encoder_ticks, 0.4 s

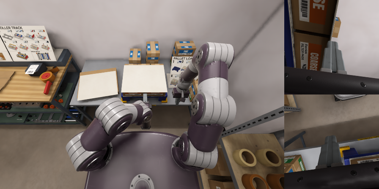R joints 9 36 21 103 -2 30 -7, 393 -245 233, -17 1 -99, 0 100 1, 0. L joints -49 57 73 47 49 -88 -92, 469 -24 196, 100 0 0, 0 0 100, 0. Torso joints 786. Base. Head 0 58. Camera 11 -2 947, 53 0 -85, 0 -100 0
2148,2456,2288,3214,2025,2389,1967,0,1492,2700,2874,2586,2605,1047,998,0,786,0,0,2048,2048,2709

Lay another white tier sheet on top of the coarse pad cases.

2148,2456,2288,3214,2025,2389,1967,0,1526,2711,2851,2575,2571,1065,982,0,786,0,0,2048,2046,2708
